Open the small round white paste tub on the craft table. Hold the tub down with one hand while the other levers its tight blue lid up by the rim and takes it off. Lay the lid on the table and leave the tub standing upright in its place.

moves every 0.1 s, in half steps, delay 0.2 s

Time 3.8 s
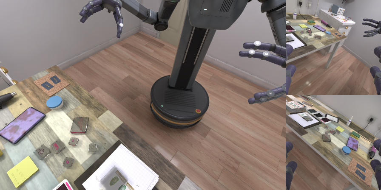C550 R455579424477540411407464508151t522413676i522587676m478587676r478413676e538618531 L589573339405527515505466594151t522588676i522412676m478412676r478588676e698603412

hold
R500504500 L500504500
R500512500e500512500 L500512500e500512500
R500522500e498526501 L500524500e500526500
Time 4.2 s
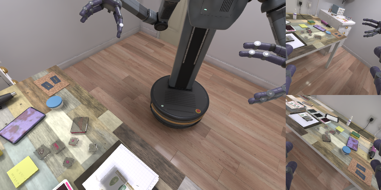C550 R455579424477540411407464508151t522413676i522587676m478587676r478413676e538618531 L589573339405527515505467594151t522588676i522412676m478412676r478588676e698603412

R500534500e498536501 L500534500e500536500
R500544500e503540501 L500542500e501540502
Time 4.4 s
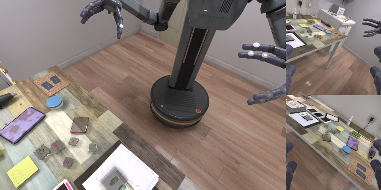C550 R455581424477540411407464508151t522413676i522587676m478587676r478413676e538619531 L589575339405527515505467594151t522588676i522412676m478412676r478588676e698604412

R500552500e511544499 L500552500e500544504
R500546500e506542499 L500546500e499542503
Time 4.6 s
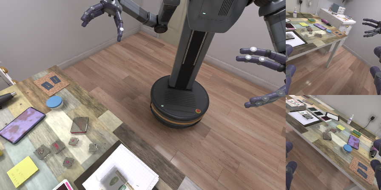C550 R455585424477540411407464508151t522413676i522587676m478587676r478413676e538622531 L589579339405527515505467594151t522588676i522412676m478412676r478588676e698608412

R500540500e500540500 L500540500e500540500
R500538500e498540501 L500538500e500540500
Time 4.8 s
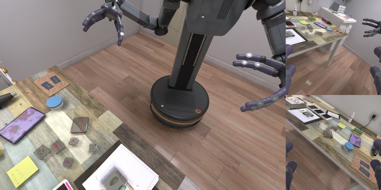C550 R455591424477540411407464508151t522413676i522587676m478587676r478413676e539627531 L589585339405527515505466594151t522588676i522412676m478412676r478588676e698613412

R500540500e500540500 L500540500e500540500
R500538500e498540501 L500536500e500538500
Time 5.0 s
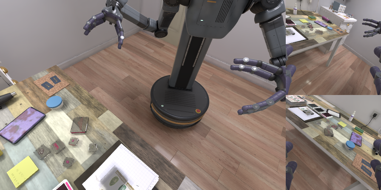C550 R455595424477540411407464508151t522413676i522587676m478587676r478413676e539632531 L589589339405527515505467594151t522588676i522412676m478412676r478588676e698617412

R500538500e498540501 L500538500e500540500
R501540502e500540500 L500540500e500540500
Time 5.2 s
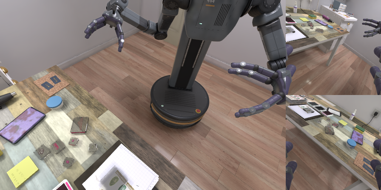C550 R455600424477540411407464508151t522413676i522587676m478587676r478413676e539636531 L589594339405527515505466594151t522588676i522412676m478412676r478588676e698622412

R500540500e500540500 L500542500e500540500
R500538500e500540500 L500540500e500540500
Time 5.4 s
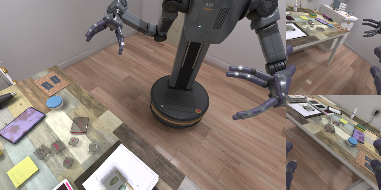C550 R455604424477540411407464508151t522413676i522587676m478587676r478413676e539641531 L589598339405527515505467594151t522588676i522412676m478412676r478588676e698626412

R500538500e498540501 L500538500e500540500
R500540500e498540501 L501538502e500540500
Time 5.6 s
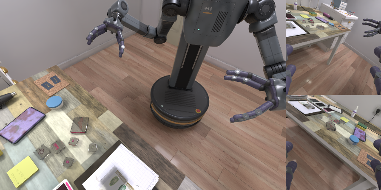C550 R455609424477540411407464508151t522413676i522587676m478587676r478413676e539645531 L589603339405527515505467594151t522588676i522412676m478412676r478588676e698631412

R500540500e500540500 L501540502e500540500
R500538500e500540500 L500540500e500540500
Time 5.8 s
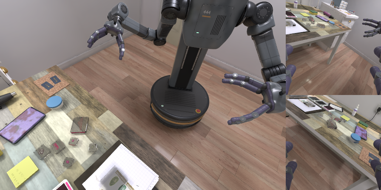C550 R455613424477540411407464508151t522413676i522587676m478587676r478413676e539650531 L589607339405527515505466594151t522588676i522412676m478412676r478588676e698635412

R500538500e498540501 L500538500e499538498
R500532500e492540502 L500530500e500536496
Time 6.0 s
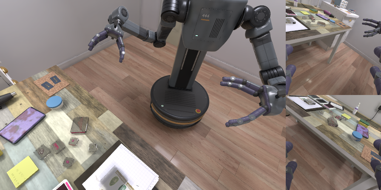C550 R455618424477540411407464508151t522413676i522587676m478587676r478413676e539654531 L589612339405527515505466594151t522588676i522412676m478412676r478588676e698640413

R500522500e488534502 L500520500e500530496
L500510500
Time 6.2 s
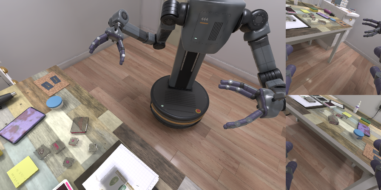C550 R455622424477540411407464508151t522413676i522587676m478587676r478413676e539658531 L589616339405527515505466594151t522588676i522412676m478412676r478588676e698644412

hold
hold
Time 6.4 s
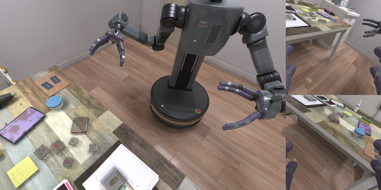C550 R455624424477540411407464508151t522413676i522587676m478587676r478413676e538662531 L589618339405527515505466594151t522588676i522412676m478412676r478588676e698648412

hold
hold
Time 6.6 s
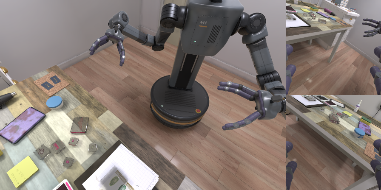C550 R455623424477540411407464508151t522413676i522587676m478587676r478413676e537663531 L589617339405527515505467594151t522588676i522412676m478412676r478588676e698648412

R490500494501502497500t500502500i500498500m500498500r500502500 L479500507499496498500t500497500i500503500m500503500r500497500
R480496488500504496500t500511500i500489500m500489500r500511500 L454500515495492496500t500489500i500511500m500511500r500489500
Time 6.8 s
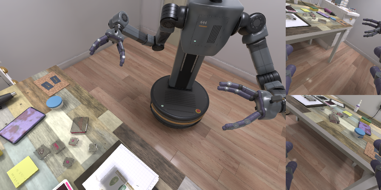C550 R455623424477540411407464508151t522413676i522587676m478587676r478413676e538663531 L589618339405527515505466594151t522588676i522412676m478412676r478588676e698648412

R471494484499506494500t500512500i500488500m500488500r500512500 L432500522494490492500t500488500i500512500m500512500r500488500
R465494480500508491500t500510500i500489500m500489500r500511500 L420500524493488490500t500490500i500511500m500511500r500489500
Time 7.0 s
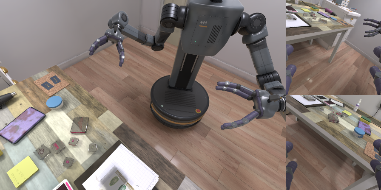C550 R453623423477541412407465509151t522414676i522586676m478586676r478414676e536662531 L586618340405528513503467594151t522586676i522414676m478414676r478586676e697648412

R460492476500508491500t500506499i500490499m500490499r500510499 L411502524491486491500t500494500i500511500m500511500r500489500
R457490473500510491500t500505500i500489500m500489500r500511500 L403502526491484491500t500495500i500511500m500511500r500489500
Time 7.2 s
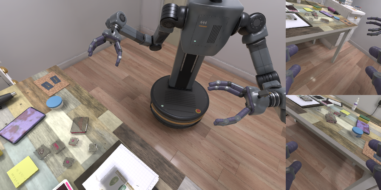C550 R450623421476541412406468511133t522424676i522576676m478576676r478424676e532662531 L578618342406532508498470595133t522576676i522424676m478424676r478576676e696648411

R452492469499512489500t500505500i500489500m500489500r500511500 L401504527491484491500t500495500i500511500m500511500r500489500
R451492467499512489500t500507500i500488500m500488500r500512500 L402504524491484491500t500493500i500511500m500511500r500489500e460498476
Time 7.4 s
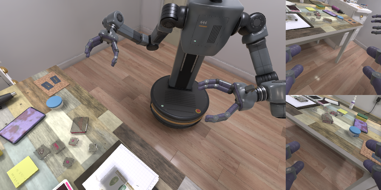C550 R445622418474542413405472514123t522427676i522570676m478570676r478430676e526661530 L568618344406535502492473596123t522572676i522430676m478430676r478570676e694648410

R448490466501512488500t500508500i500489500m500489500r500511500 L400508521490484494500t500492500i500511500m500511500r500489500
R450492465500512487500t500509500i500489500m500489500r500511500 L399510519490486494500t500492500i500511500m500511500r500489500
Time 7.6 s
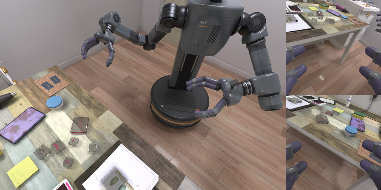C550 R440621414473543414405476518114t522430676i522563676m478563676r478437676e519660528 L557619347408539495485477596113t522569676i522437676m478437676r478563676e691647407

R450496465498512488500t500509500i500495500m500495500r500505500 L400512516490486494500t500492500i500505500m500505500r500495500
R453496466499512489500t500509500i500495500m500495500r500505500 L399514514490484494500t500491500i500505500m500505500r500495500e435494475
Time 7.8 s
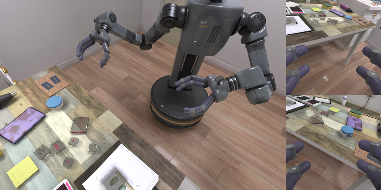C550 R432620410471545416404482524098t522437676i522555676m478555676r478445676e508658525 L543620350410541487478482596098t522563676i522445676m478445676r478555676e683646402

R456498467500510491500t500509500 L400518512491484496500t500491500i500504500m500504500r500496500e428498479
R458500468500510491500t500499500i500495500m500495500r500505500 L400520507489486497500t500502500i500502500m500502500r500498500e426498484
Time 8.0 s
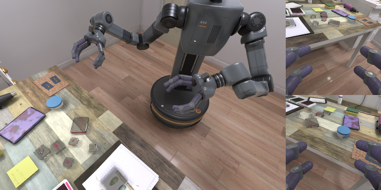C550 R427619406469546417405487528090t522443676i522552676m478552676r478448676e502656522 L532622351412542481472486595091t522557676i522447676m478447676r478553676e676646399

R464502469500510491500t500510499i500479497m500479497r500521497 L402524502489486497500t500494500i500514499m500514499r500486499e424496488
R469504471498508492500t500502500i500497500m500497500r500503500 L405526500492484497500t500497500i500501500m500501500r500499500e422496493
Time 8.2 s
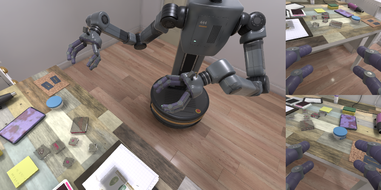C550 R423620403469547417405489530084t522447676i522551676m478551676r478449676e499655521 L524624351413543476468488594084t522553676i522450676m478450676r478550676e672646398

R473508474498508492500t500515499i500486498m500486498r500514498 L414528495492486497500e428498500
R475508475499508494500t500499500i500511501m500511501r500489501 L424528492492488497500t500498499e434498503
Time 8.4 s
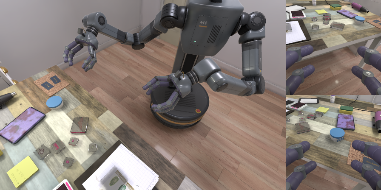C550 R419620400467548419406493533071t522450676i522540675m478540675r478460675e495653519 L513626351415543470463492593078t522553676i522455676m478455676r478545676e663645397

R481510476500506496500 L437528488493490499500t500498500
R485510481500504496500 L448526487493490499500
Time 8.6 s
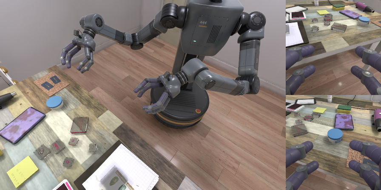C550 R416621397467549419407496536064t522456676i522538675m478538675r478462675e492652517 L504629351417543465459495591079t522551676i522452676m478452676r478548676e655645397

R491510482500504496500 L460522487495492498500
R493510486500504496500 L468518490497494499500
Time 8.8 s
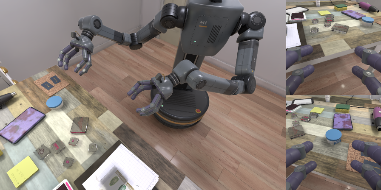C550 R414622394466549420407498538076t522452676i522547676m478547676r478453676e490651515 L497632349418542461456498590078t522549676i522451676m478451676r478549676e649644397

R498506492 L483512493498496501500
hold
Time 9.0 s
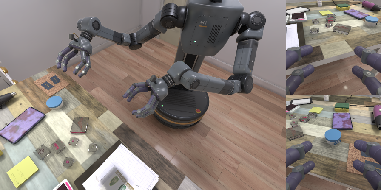C550 R413623392466550420408500539079t522451676i522549676m478549676r478451676e489651514 L493634348419542458454500589078t522549676i522451676m478451676r478549676e645644397

hold
hold
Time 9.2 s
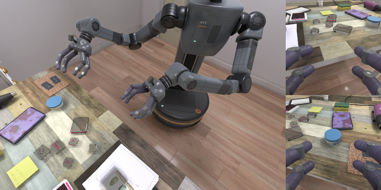C550 R413624392466550421408500540080t522451676i522549676m478549676r478451676e488650514 L491635347420541457452500588078t522549676i522451676m478451676r478549676e643644398

R489500479505500497500
R478498453512500496500e449466468
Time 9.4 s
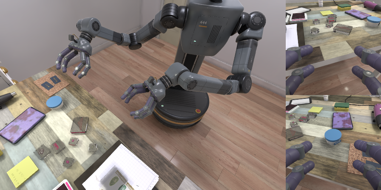C550 R413624392466550421408500540080t522451676i522549676m478549676r478451676e489651514 L491635347420541457452500588078t522549676i522451676m478451676r478549676e643644398

R470498430515500494500
R466498418519502493500
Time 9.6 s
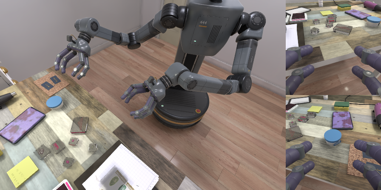C550 R411624388466553422408500540080t522451676i522549676m478549676r478451676e486649513 L491635347420541457452500588078t522549676i522451676m478451676r478549676e643644398

R465502417520502492500
R467506420519500493500
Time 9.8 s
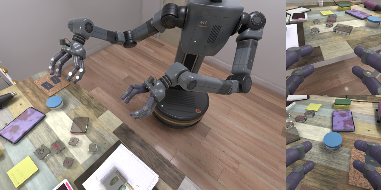C550 R407624380468558425408500540080t522451676i522549676m478549676r478451676e479643508 L492635347420541457452500588078t522549676i522451676m478451676r478549676e643644398

R472512429517500493500
R476516441513500495500
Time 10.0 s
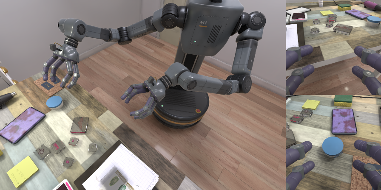C550 R404625371470565431408500540080t522451676i522549676m478549676r478451676e470634501 L491635347420541457452500588078t522549676i522451676m478451676r478549676e643644398

R481518456511500494500
R486518469507500496500
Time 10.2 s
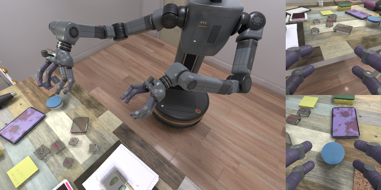C550 R401627364471571435408500540080t522451676i522549676m478549676r478451676e464624496 L491635347420541457452500588078t522549676i522451676m478451676r478549676e643644398

R492512484
R500504496500500500500
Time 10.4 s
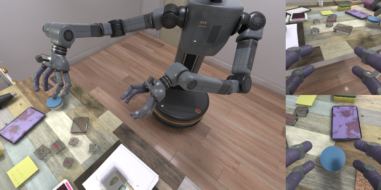C550 R398629359473574438408500540080t522451676i522549676m478549676r478451676e460616492 L491635347420541457452500588078t522549676i522451676m478451676r478549676e643644398

hold
R502500499
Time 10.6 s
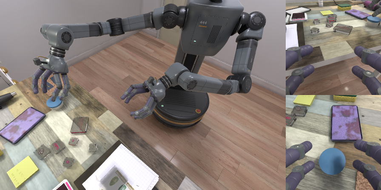C550 R398630358473574439408500540080t522451676i522549676m478549676r478451676e459613490 L491635347420541457452500588078t522549676i522451676m478451676r478549676e643644398

hold
R500502500
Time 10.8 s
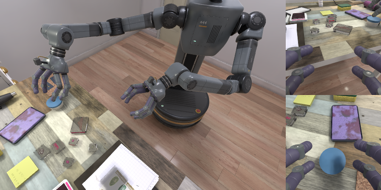C550 R398630358473574439409500540080t522451676i522549676m478549676r478451676e459613490 L491635347420541457452500588078t522549676i522451676m478451676r478549676e643644398

R501514497
R501528493
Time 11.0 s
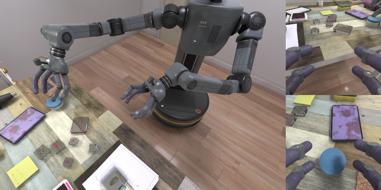C550 R398630358473574439408500540080t522451676i522549676m478549676r478451676e459613490 L491635347420541457452500588078t522549676i522451676m478451676r478549676e643644398

R498536488
R497532486
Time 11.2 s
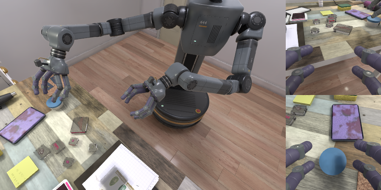C550 R398632358473574439408500540080t522451676i522549676m478549676r478451676e459613490 L492635347420541457452500588078t522549676i522451676m478451676r478549676e643644398

R495524487e501506488
R496514488t500504500i500496500m500496500r500504500
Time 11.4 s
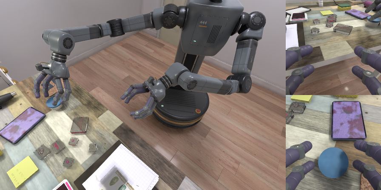C550 R398637356473574439408500540080t522451676i522549676m478549676r478451676e459614490 L491635347420541457452500588078t522549676i522451676m478451676r478549676e643644398

R499508494t500512500i500488500m500488500r500512500
R500504500t500512500i500488500m500488500r500512500
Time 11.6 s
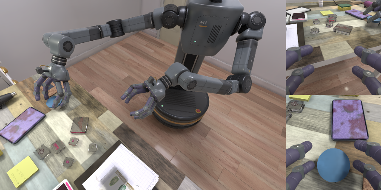C550 R397639355473574439408500540080t522451676i522549676m478549676r478451676e459614489 L491635347420541457452500588078t522549676i522451676m478451676r478549676e643644398

Rt500501500i500498500m500498500r500502500
R500502500t500500499i500497499m500495499r500505499
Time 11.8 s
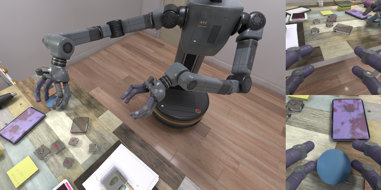C550 R397640354473574439408500540061t522460676i522541676m478543676r478457676e460615488 L491635347420541457452500588078t522549676i522451676m478451676r478549676e643644398

Rt500504499i500491498m500488498r500512498
Rt500511498i500484496m500481496r500519496
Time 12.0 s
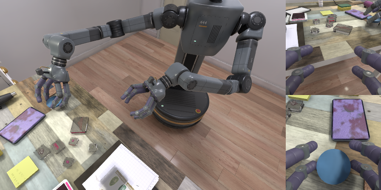C550 R397640354473574439408500540062t522459676i522540676m478543676r478457676e460615488 L491635347420541457452500588078t522549676i522451676m478451676r478549676e643644398

Ri500486497
Ri500492499
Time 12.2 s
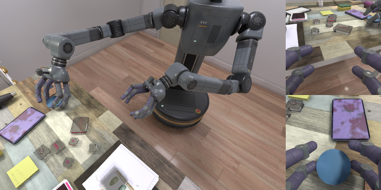C550 R397640354473574439408500540054t522462675i522535675m478542676r478458676e460615488 L491635347420541457452500588078t522549676i522451676m478451676r478549676e643644398

Ri500498500
R500498500
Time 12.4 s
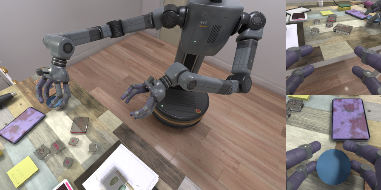C550 R397640354473574439408500540038t522469674i522526672m478541675r478458675e460615488 L491635347420541457452500588078t522549676i522451676m478451676r478549676e643644398

R500496500m500483497
R500488500500498500500i500501500r500517497
R502478499m500484497
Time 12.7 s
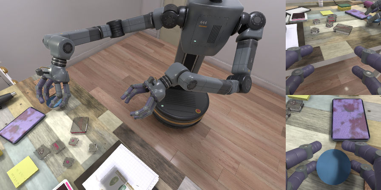C550 R397640354473574439408500540036t522469674i522525673m478541675r478458675e460615488 L491635347420541457452500588078t522549676i522451676m478451676r478549676e643644398

R504466500500494500500t500499500r500516497
R510458497500490500500
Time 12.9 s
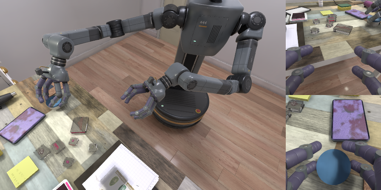C550 R397639354473574438408500540037t522469674i522525673m478541675r478458675e459614488 L491636347420541457452500588078t522549676i522451676m478451676r478549676e643644398

R525456491500482500500
R544464486500476500500r500517497
